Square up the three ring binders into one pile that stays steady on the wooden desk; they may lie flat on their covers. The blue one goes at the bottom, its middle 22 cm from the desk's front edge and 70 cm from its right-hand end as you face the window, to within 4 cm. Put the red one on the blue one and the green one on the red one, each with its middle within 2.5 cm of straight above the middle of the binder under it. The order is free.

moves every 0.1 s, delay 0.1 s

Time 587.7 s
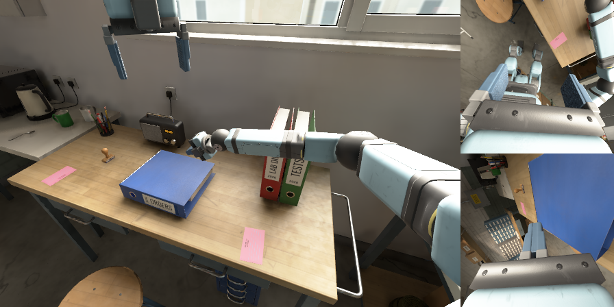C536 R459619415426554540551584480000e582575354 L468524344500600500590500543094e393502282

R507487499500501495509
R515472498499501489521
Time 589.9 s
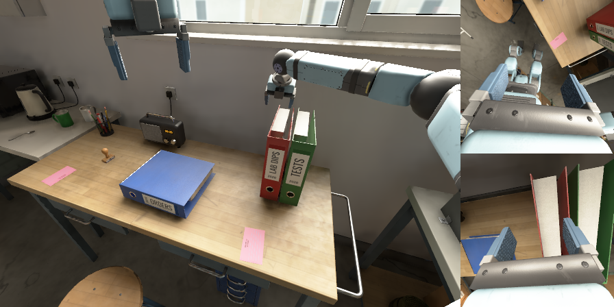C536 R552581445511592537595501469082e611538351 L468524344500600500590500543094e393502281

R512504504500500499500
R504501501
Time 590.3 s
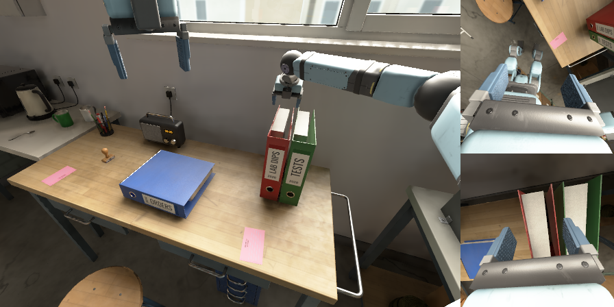C536 R558583448512592537595500469082e612538351 L468524344500600500590500543094e393502281

hold
hold
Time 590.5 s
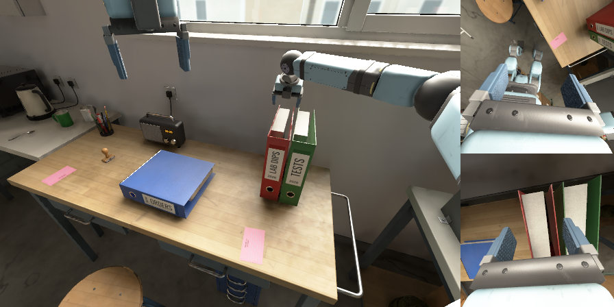C536 R558582448512592537595500469082e613538351 L468524344500600500590500543094e393502281

R501512501
R501523502
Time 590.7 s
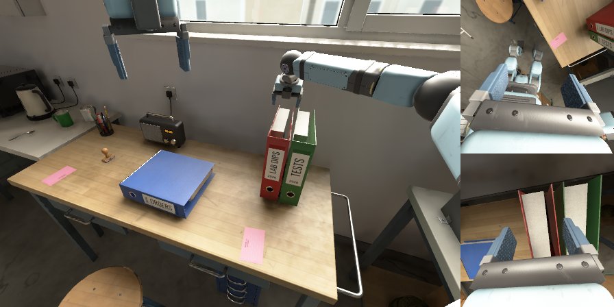C536 R558583448512592537595500469082e612538351 L468524344500600500590500543094e393502281

R501523502
R500517501
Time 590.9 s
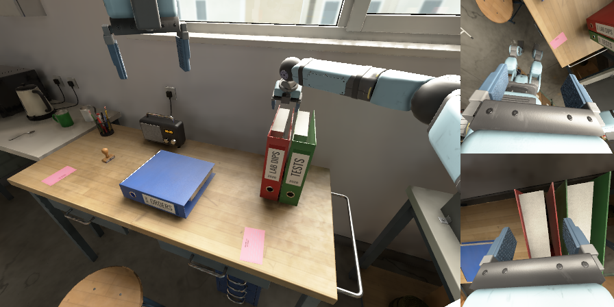C536 R558589449512592537595500469082e612540351 L468524344500600500590500543094e393502281

R499514500499500500500
R497511498498500500500
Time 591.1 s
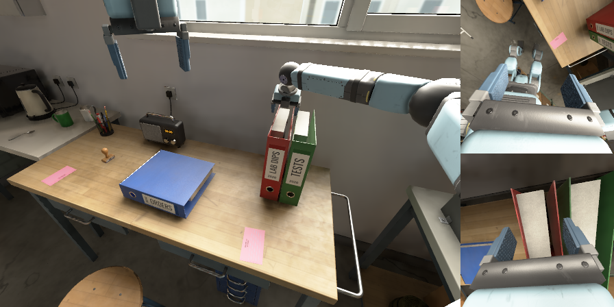C536 R558593448512592537595500468082e612542351 L468524344500600500590500543094e393502281

R494511494495500501500
R491513490492500501500
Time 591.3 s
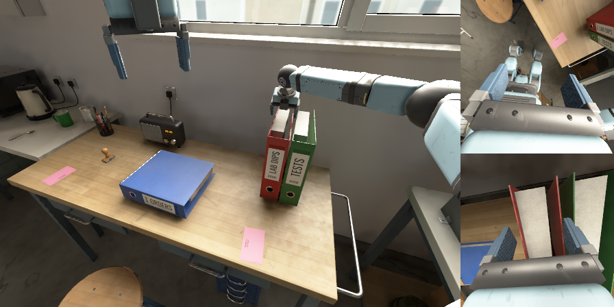C536 R558595448512593534595499468083e611543351 L468524344500600500590500543094e393502281

R489519485490500502500
R489522480488501503500
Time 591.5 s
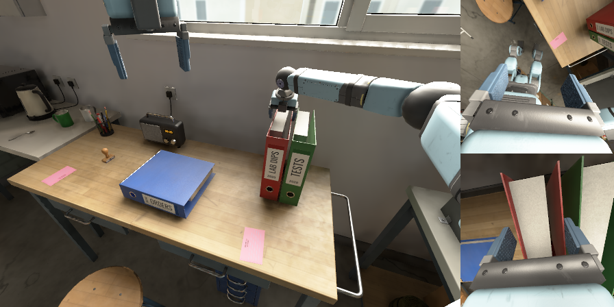C536 R556598445511595528595498469083e610544352 L468524344500600500590500543094e393502281

R493520479488501502500
R496516483491500502500e500503500
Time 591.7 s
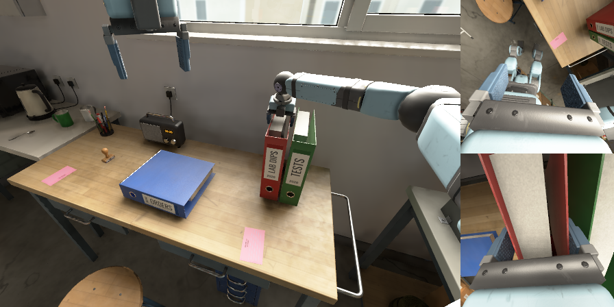C536 R554603441509598519595497468083e609546352 L468524344500600500590500543094e393502281

R499509490495500502500
hold
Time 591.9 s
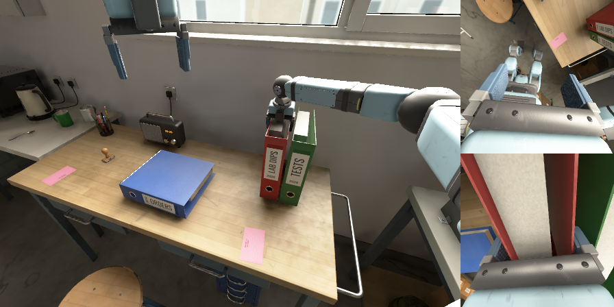C536 R553606437508599513595496469083e609547352 L468524344500600500590500543094e393502281

hold
R499500500500500500460
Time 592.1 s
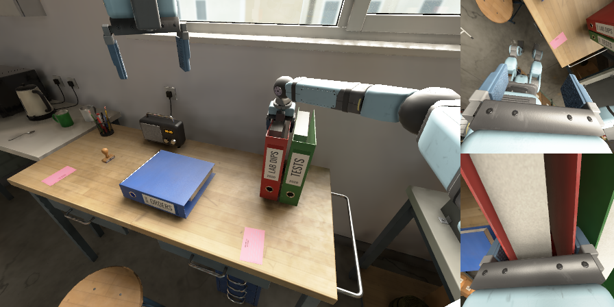C536 R553606437508599512595497469083e609547352 L468524344500600500590500543094e393502281

R499500500500500500460
R499499500500500499460
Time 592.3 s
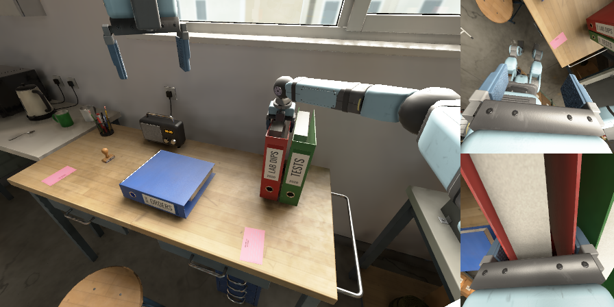C536 R553606437507599512595497469081e609547352 L468524344500600500590500543094e393502281

R500499500500500499460
R500499500500500500490
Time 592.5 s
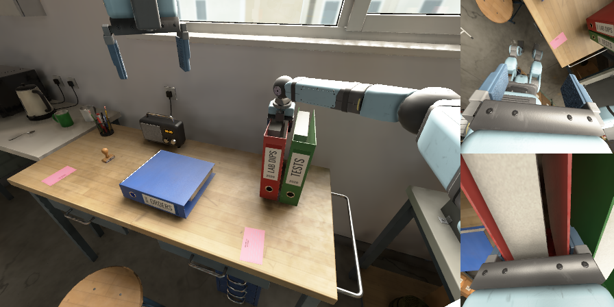C536 R553606437508599512595496469072e609547352 L468524344500600500590500543094e393502281

R501499500500500500490
R500499500500500500490
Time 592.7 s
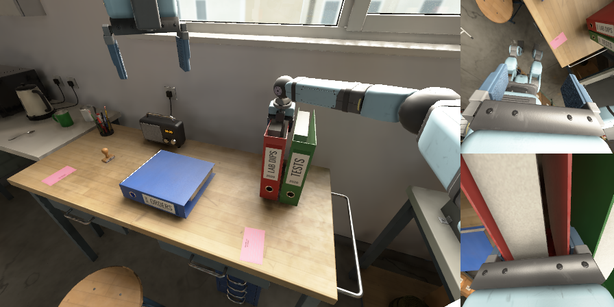C536 R553606437507599512595497469072e609547352 L468524344500600500590500543094e393502281

hold
hold
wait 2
